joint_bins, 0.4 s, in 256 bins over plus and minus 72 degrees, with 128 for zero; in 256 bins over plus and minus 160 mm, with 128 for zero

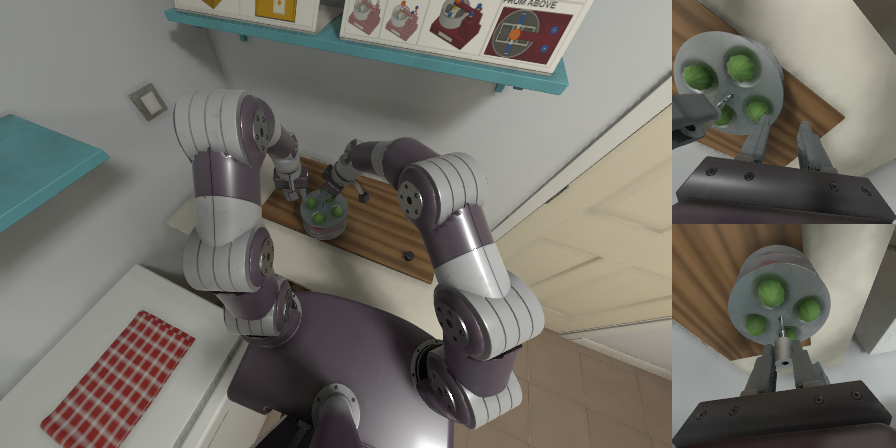R joints -38 31 21 75 32 36 -65, 451 200 210, 9 46 -88, -98 18 -1, 25. L joints 15 10 25 103 -1 33 5, 430 295 192, 12 5 -99, -34 94 0, 40. Torso joints 787. Base. Head 18 57. Camera 9 23 770, 51 16 -84, 30 -95 0

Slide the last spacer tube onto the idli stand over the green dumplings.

128 129 128 128 128 127 127 48 128 128 128 128 128 128 128 108 128 128 128 128 128 128
